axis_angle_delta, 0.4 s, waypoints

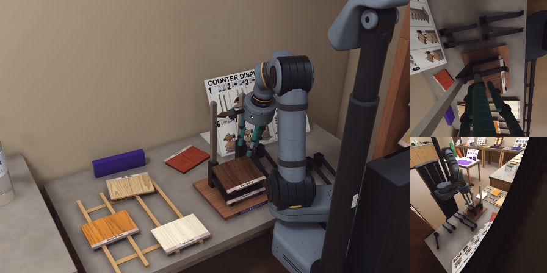R 485 18 179, 26 0 -97, -83 -51 -22, 44. Base. Camera -569 798 1037, 73 -43 -53, -51 -86 0

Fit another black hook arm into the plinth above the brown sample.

position: -4.5 -12.8 1.1; rotation: 0.12 0.52 0.84 12.0; gripper: 5.0
base: 0.0 0.0 0.0
